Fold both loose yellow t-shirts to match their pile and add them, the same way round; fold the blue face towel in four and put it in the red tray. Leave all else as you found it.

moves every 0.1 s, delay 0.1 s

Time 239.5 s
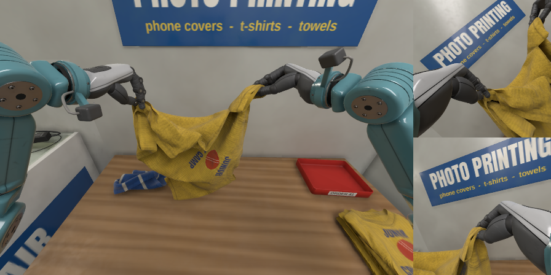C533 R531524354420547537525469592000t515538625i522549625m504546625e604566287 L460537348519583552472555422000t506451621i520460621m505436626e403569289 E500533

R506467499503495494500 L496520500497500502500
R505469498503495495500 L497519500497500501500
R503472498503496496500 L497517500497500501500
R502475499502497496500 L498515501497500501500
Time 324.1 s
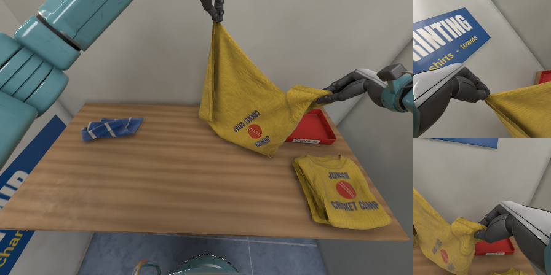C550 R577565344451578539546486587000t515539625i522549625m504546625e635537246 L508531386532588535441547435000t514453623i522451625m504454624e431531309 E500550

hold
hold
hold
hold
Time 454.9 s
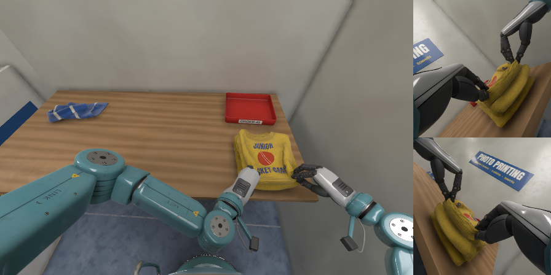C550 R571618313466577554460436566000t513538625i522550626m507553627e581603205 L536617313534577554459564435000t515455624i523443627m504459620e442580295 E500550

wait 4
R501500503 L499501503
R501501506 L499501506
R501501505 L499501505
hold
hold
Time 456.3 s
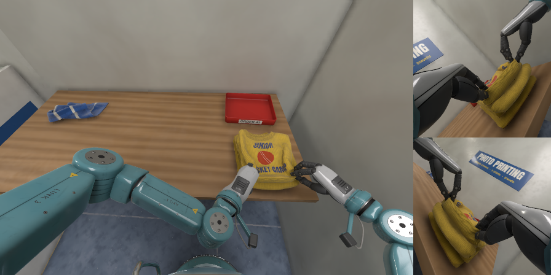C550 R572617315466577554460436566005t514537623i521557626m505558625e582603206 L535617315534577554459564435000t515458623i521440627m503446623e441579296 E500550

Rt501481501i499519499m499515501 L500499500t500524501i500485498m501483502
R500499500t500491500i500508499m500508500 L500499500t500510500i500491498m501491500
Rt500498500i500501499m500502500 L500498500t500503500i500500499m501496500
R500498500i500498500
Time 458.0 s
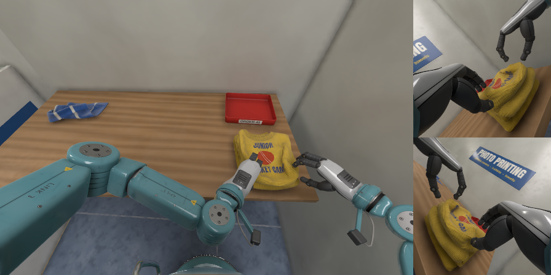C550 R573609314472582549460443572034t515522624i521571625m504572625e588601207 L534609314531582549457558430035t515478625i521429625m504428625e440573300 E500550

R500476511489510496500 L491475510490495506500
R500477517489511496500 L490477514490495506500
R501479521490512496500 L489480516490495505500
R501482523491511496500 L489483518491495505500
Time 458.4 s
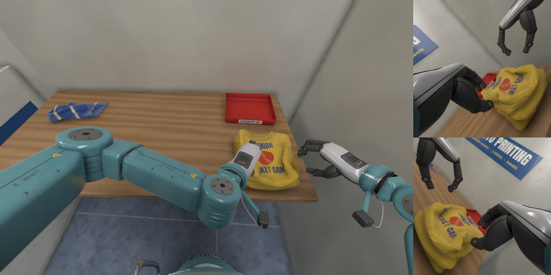C550 R573599319484590540468457584034t515522624i521571625m504572625e593603222 L530599318521590538458543420035t515478625i521429625m504428625e439566303 E500550

R501486521493509497500 L489486517493496504500
R501492513496505498500 L493492510496498502500
L498497503
hold
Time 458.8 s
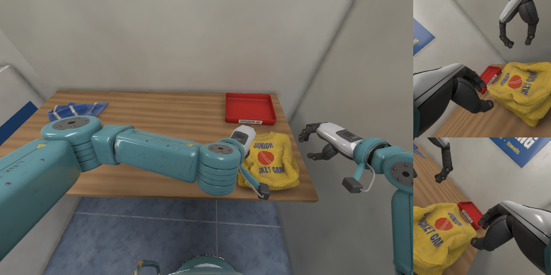C550 R574595326491594533476466591034t515522624i521571625m504572625e595603234 L526595323515594530460534415035t515478625i521429625m504428625e437563304 E500550

hold
Li500499500
Lt515494500i501489501m500496501
L500500500t539475493i502467497m500482503
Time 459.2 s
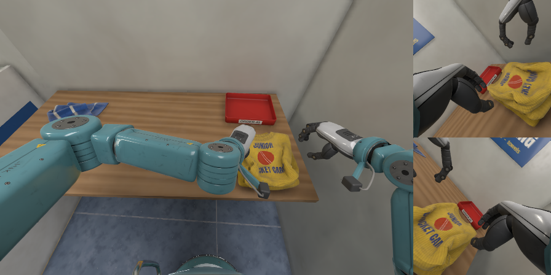C550 R574595326491594533476466591034t515522624i521571625m504572625e595603234 L526595323515594531460534415036t519477625i521426626m504427626e437563304 E500550

Lt550455477i504447486m500447497
Lt536441462i505444474m500432482
Lt502439455i503465478m501445476
Lt485458468i502483485m501475484
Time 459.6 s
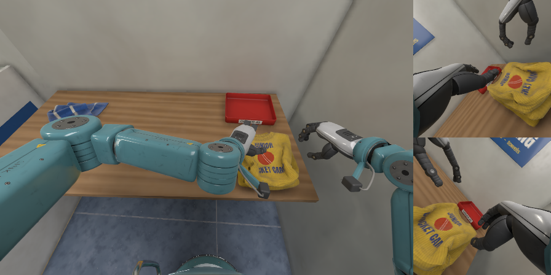C550 R574595326491594533476466591034t515522624i521571625m504572625e595603234 L526595323515594531460534415040t572416589i526364605m504359613e437563304 E500550

Lt487480485i501493493m500490491
Lt493494496i501496496m500494494
Ri500501500 Lt498499500i500498498
Rt515505500i501512501m500505502
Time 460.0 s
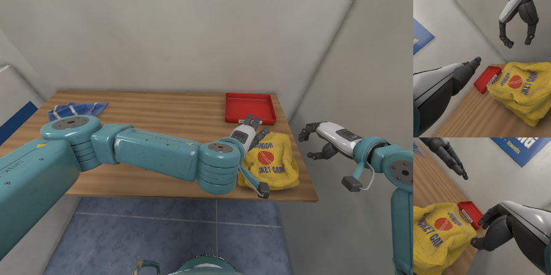C550 R574595326491594533476466591034t515522624i521572625m504572625e595603234 L526595323515594531460534415029t557396574i527357597m504347603e437563304 E500550

Rt540526492i502533497m500519504 Lt499500501
Rt550546477i504556484m500554497
Rt535560461i504553476m500568482
Rt502561455i504536476m501555475
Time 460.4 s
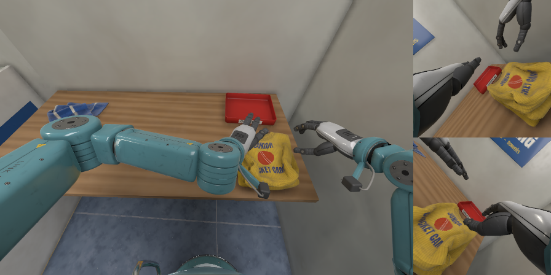C550 R574595326491594533476466591045t563554612i524617618m504610628e595603234 L526595324515594531460534415030t556396574i527357597m504347602e437563304 E500550

Rt488540469i502517485m501524484 Lt501500500
Rt485518488i501507492m500509492
Rt492504500m500506494 Lt499500500
R499502500t496501501i500501499 L501502500t497499500
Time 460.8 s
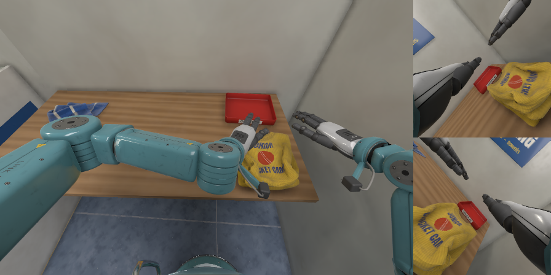C550 R574595326491594533476466591029t558603574i527643597m504651605e595603234 L526595324515594531460534415030t557397574i527357597m504347602e437563304 E500550

R498509500m500502497 L504509501501498500500e506503499
R497519501502500501500 L508519503502496499500t499499500e511508497
R496526502503501501500 L511526504503495499500
R495530502503501501500 L513530504503495499500
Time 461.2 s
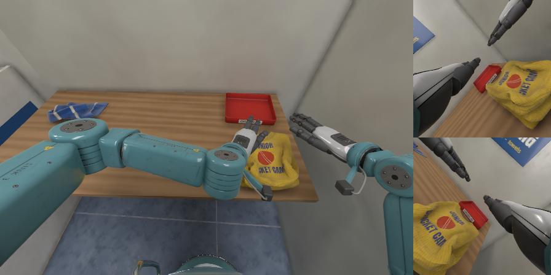C550 R573602327491593535477463590029t555604575i527643597m504653602e591605229 L529602325514593534464537414029t556396574i527357597m504347602e441566303 E500550

R494532502504500501500 L514532504504494499500
R494534502504500501500 L515533504504494499500t501500500
R494533502504501501500e481504483 L515533504504494498500t499500500e519525484
R494531502504501501500e483503486 L514531504504495498500t501500500e517530479
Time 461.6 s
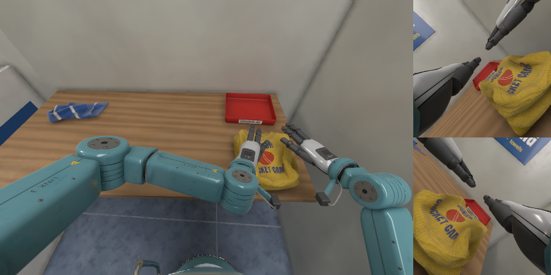C550 R570615328489591540478458588029t555604575i527643597m504653602e584607220 L535615327512591540473542413030t556396574i527357597m504347602e449575297 E500550

R495528502e488502488 L511528504503495499500t499500500e515529477
R496523501502500500500 L509523503503496499500e513523479
R498513501502500500500 L506514502e508513487
R499505500
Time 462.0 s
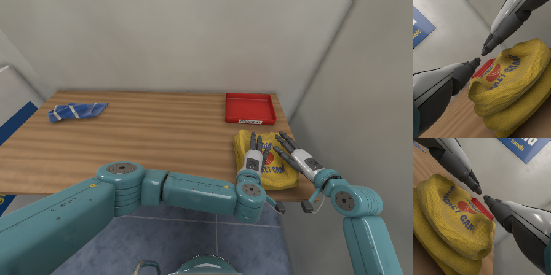C550 R569625328489589544478455587029t555604575i527643597m504653602e580607217 L539625328511589544478545414029t555396574i527357597m504347602e455585289 E500550

L500500500500500500500t501500500
hold
R500500500 L500500500
R500503500 L500503500
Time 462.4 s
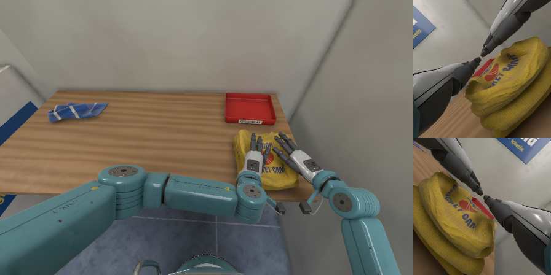C550 R568625328489589544478455586029t555604575i527643597m504653602e580607217 L539625328511589544478545414030t556396574i527357597m504347602e455585289 E500550

R500506500 L500507500e500507494
R500509500 L500509500e500510491
R501510500 L500510500e500510491
R501510500 L499510500e500509492
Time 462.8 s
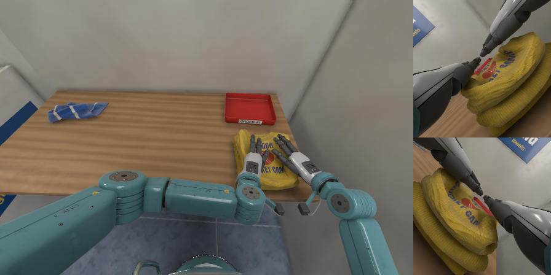C550 R568628328489589544478455586029t555604575i527643597m504653602e580607216 L539628328511589544478545414030t556396574i527357597m504347602e455587287 E500550

R501511500 L499511500e500509491
R501510501500501500500 L498510501500499500500e500508491
R503510501500502500500 L497510501e500507492
R505509502500502500500 L496509502500498500500
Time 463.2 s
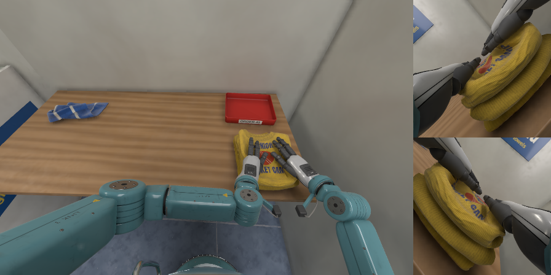C550 R569633329490589544480455587029t555604575i527643597m504653602e580607216 L539632329511589544479545413030t556396574i527357597m504347602e455591283 E500550

R506509503500502500500 L494509503500498500500
R507508504 L494508504500498500500
R506507504500501500500 L494508504
R505506504 L495507503
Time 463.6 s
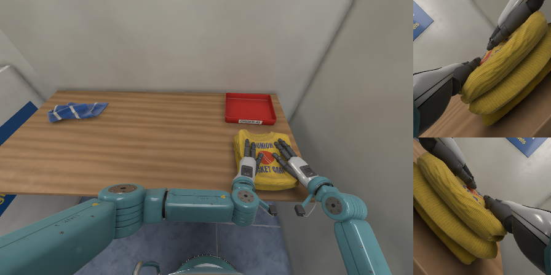C550 R572636330490589544481455587029t555604575i527643597m504653602e581607217 L536636330509589544481545413030t556396574i527357597m504347602e454593282 E500550

R504505503 L495506503
R502504501
hold
Lt501500500
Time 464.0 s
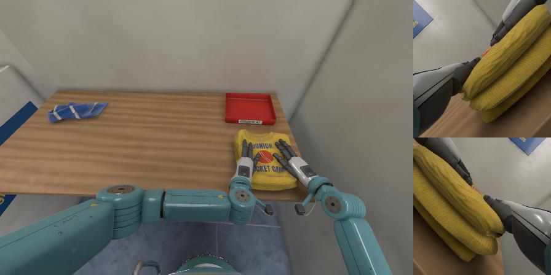C550 R573637331491589544482455587029t555604575i527643597m504653602e582607217 L535637331509589544481545413030t556396574i527357597m504347602e453593282 E500550

hold
Rt501500499 Lt501501500
hold
Lt498499500
R500497501 L500498500
R500486501 L500486500t498500500
R500474500t499500500 L500474501
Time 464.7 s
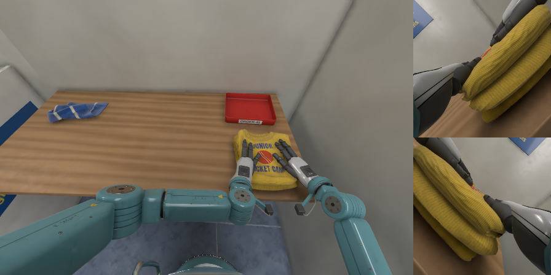C550 R573637331491589544482455587029t556604574i527643597m504653602e582607217 L535637331509589544481545413030t557396574i527357597m504347602e453593282 E500550

R501468500t499500501 L500468500t499500500
R500468500 L500468500e498491510
R500468500 L500468500e499490511
R500471500 L500471500e500492509
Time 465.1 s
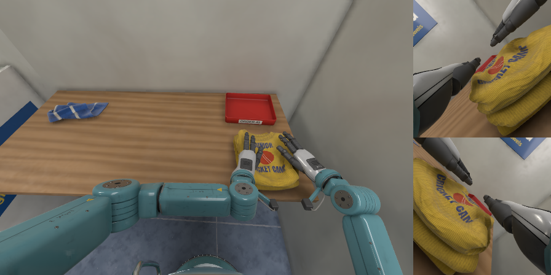C550 R573623331491589544482455587029t555604574i527643597m504653602e582607219 L535623331510589544481545413030t555396574i527357597m504347602e451589286 E500550

R500483500 L500483500t501500500e500496505
hold
L501499500
hold
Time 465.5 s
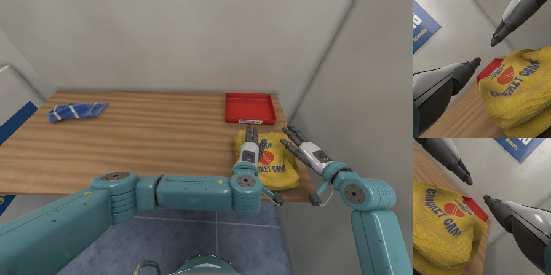C550 R573617331491589544482455587029t555604575i527643597m504653602e583607221 L535617331509589544481545413030t556396574i527357597m504347602e451588287 E500550

R500498500 L498498501
R499489500 L491490503
R498480501499500500500 L484481505
R496475500 L478475506499500500500
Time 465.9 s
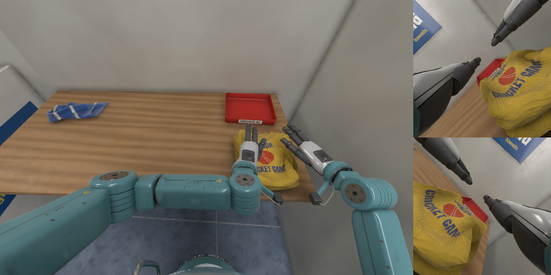C550 R573615331491589544482455587029t555604575i527643597m504653602e583607221 L533615331509589544481545413030t556396574i527357597m504347602e450588288 E500550

R495473500499500500500e500501515 L475473506
R495473500e500501518 L472473507499500500500
R495474501498500499500 L469474507498500500500e473488510
R494478500 L466478507498500501500e470488508
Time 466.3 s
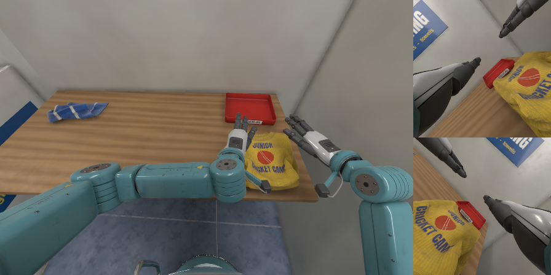C550 R571603331491590543482456588029t555604575i527643597m504653602e584608230 L521603334510590543481544412030t556396574i527357597m504347602e437583293 E500550

R493481500498500500500 L464482506498500501500e468490504
R492486500497499500500 L461486506498500501500e464491500
R491489501495499499500 L459489506497500501500e461490497
R490491501494499499500 L458491506496501501500e460489495
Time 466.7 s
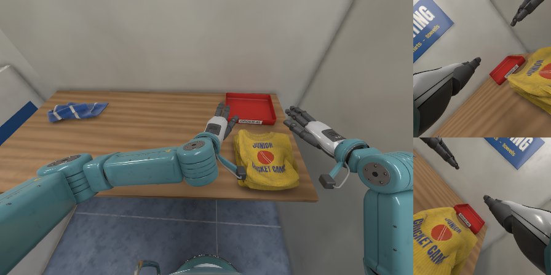C550 R568596331491591540481459589029t555604575i527643597m504653602e585607235 L508596336509591540480541411030t556396574i527357597m504347602e426580293 E500550

R490491500494499499500 L457491505496501501500e458488492
R490492499494499498500 L455492505496501501500e457486489
R490492499495499498500 L455493505496501501500e457485486
R489494499495499499500 L454494505496501501500e458484483
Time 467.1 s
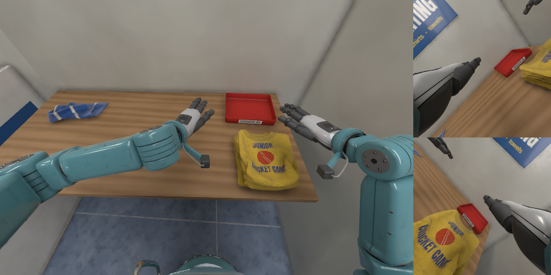C550 R564592330493595531479468592029t555604575i527643597m504653602e586606247 L487592339508593535478536409030t556396574i527357597m504347602e404573288 E500550

R489495499495499499500 L455495505496501501500e459482480
R489496499495499499500 L456496504497501501500e462481478
R488496499495499499500 L457496503497500501500
R489497498495499499500 L458497502497500501500
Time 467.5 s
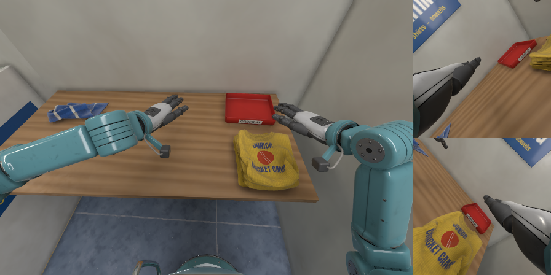C550 R560591330494597525477475594029t555604575i527643597m504653602e586605252 L470591340508595530476531408030t556396574i527357597m504347602e391568282 E500550

R490498498496499499500 L461498502497501500500
R491499498496499499500 L464499502497501500500
R492499499497499499500 L470500502
R495500500498499500500 L482500501499500500500
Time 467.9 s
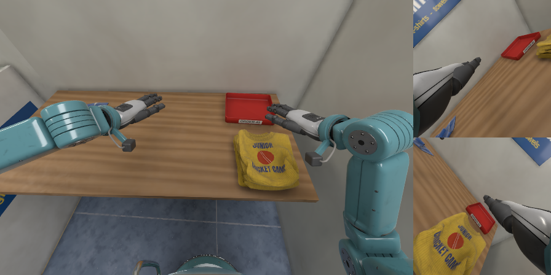C550 R555590329496598518475482595029t555604575i527643597m504653602e584603259 L452590341507596526475527407030t556396574i527357597m504347602e377559269 E500550

hold
hold
hold
Lt504502501i500502502m500501500
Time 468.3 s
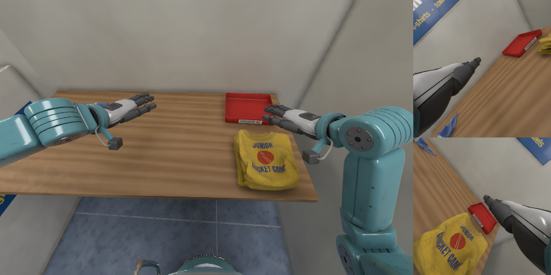C550 R554590328495599517475483595029t555604575i527643597m504653602e584603259 L449590341507597525475526407030t556396574i527357597m504347602e376558268 E500550

Lt519521513i498511511m500508507
Lt520551532i496521519m500520516
Lt496578544i495529521m500534519
Lt452591538i497522514m500532514
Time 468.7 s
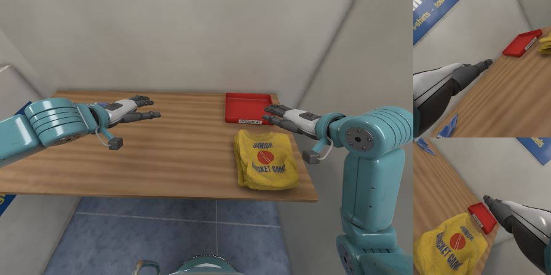C550 R554590328495598517475483595029t555604575i527643597m504653602e584603259 L449590341507597525475526407055t575442605i523377615m505368618e376558268 E500550

Lt442570519i498518509m500523508
Lm500513503
Lt481517497
Lt493506498
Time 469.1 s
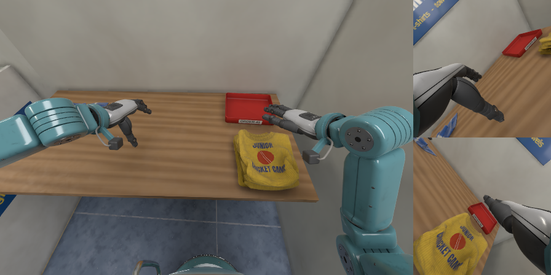C550 R554590328495598517475483595029t555604575i527643597m504653602e584603259 L449590341507597525475526407096t519510624i521394624m505392625e376558268 E500550

Rt505498501i500498502
Rt520479513i498489511m500493507 Lt498500500
Rt520449532i496480519m500481516
Rt496422545i496473521m500465520
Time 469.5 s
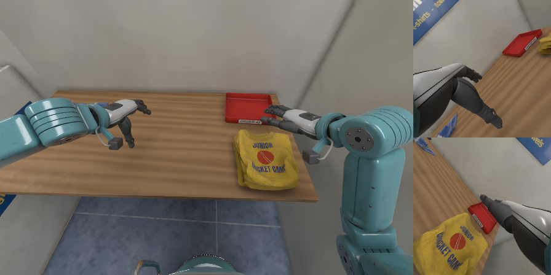C550 R554590328495598517475483595040t573584588i525633608m504645610e584603259 L449590341507597525475526407096t515512623i521394624m505393625e376558268 E500550

Rt452410537i497474516m500465515
Rt446435520i498482510m500476508
Rt458462503m500487502
Rt481482497
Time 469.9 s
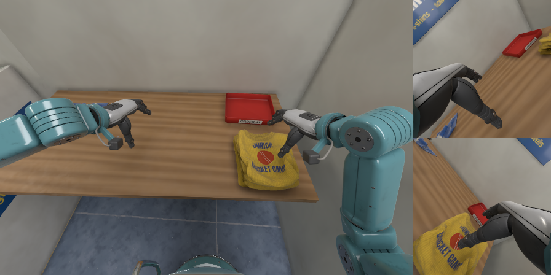C550 R554590328495598517475483595096t524496626i521606624m505609625e584603259 L449590341507597525475526407096t515512623i521394624m505393625e376558268 E500550

Rt491492497
B501503500
B504510500
Rt499499500 L499500501 B508520500
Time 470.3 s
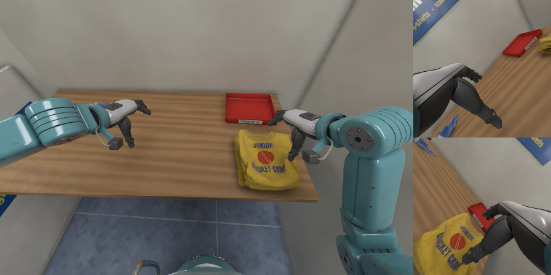C550 R554590329495598517475483595096t516489623i521606624m505607625e584603259 L449589341507597525475526407096t515512623i521394624m505393625e376558268 E500550

B512530500
B516539500
B520547499
B522554499
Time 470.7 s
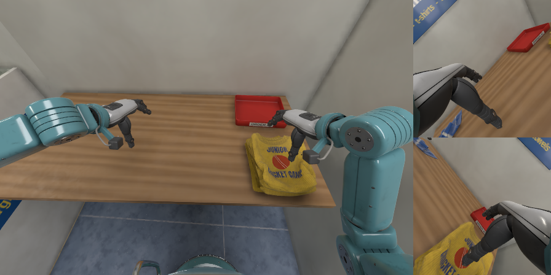C550 R554590329495598517475483595096t515488623i521606624m505607625e584603260 L449589341507597525475526407096t515512623i521394624m505393625e376558268 E500550

B524558500
B525560500
B525561499
B524560499
